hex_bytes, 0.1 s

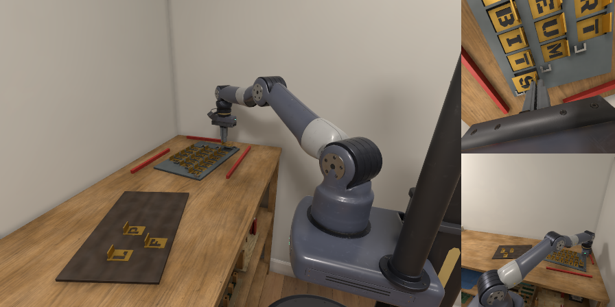R -29 414 1164, -1 100 0, -90 -1 44, 2. Base. Camera 468, 0 39 92, 100 -1 0

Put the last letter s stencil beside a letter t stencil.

7FD80082B800800800FFF800800800
